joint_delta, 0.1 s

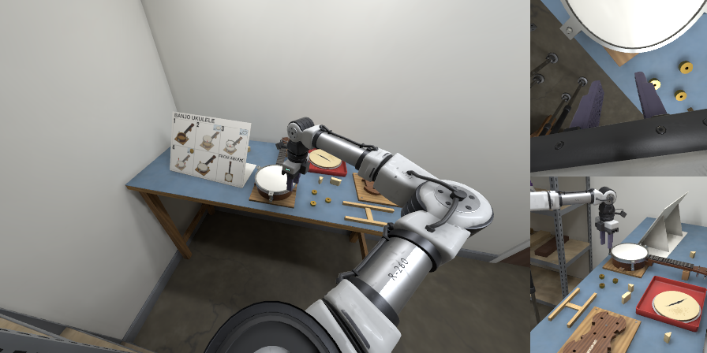R joints 56 102 -90 99 102 -89 -16, 752 -53 130, -1 0 -100, 85 -53 -1, 40. Torso joints 661. Base. Camera 254 8 600, 75 7 -66, 9 -100 0

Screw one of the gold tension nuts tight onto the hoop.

R530481511478480481166500 B500500500
